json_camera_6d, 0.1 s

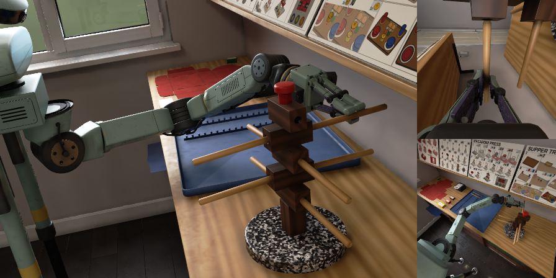R 270 -52 860, 51 45 -73, 6 83 56, 11. Base. Camera 564, -13 -91 -39
{"arm": {"position": [0.270, -0.052, 0.860], "rotation": [-0.855, 0.333, -0.398, 0.063, 0.827, 0.558], "gripper": 0.011}, "base": [0.000, 0.000, 0.000]}

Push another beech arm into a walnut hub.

{"arm": {"position": [0.264, -0.050, 0.859], "rotation": [-0.856, 0.328, -0.400, 0.056, 0.827, 0.559], "gripper": 0.000}, "base": [0.000, 0.000, 0.000]}
